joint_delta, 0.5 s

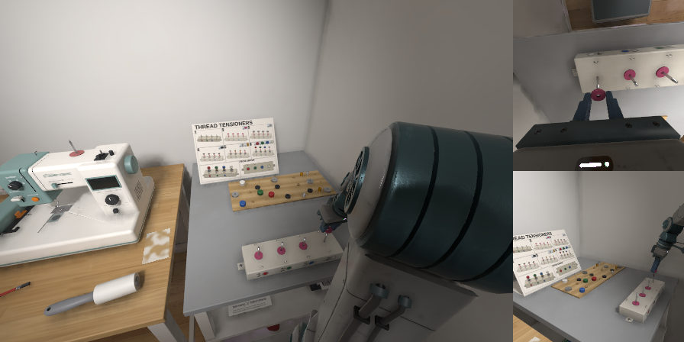R joints 34 -1 -6 133 15 38 -50, 359 -203 115, 26 0 -97, 2 100 0, 27. Torso joints 444. Base. Camera 9 128 633, 79 -20 -57, -25 -97 0

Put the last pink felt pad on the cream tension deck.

R500517498517517468480473 B500500500
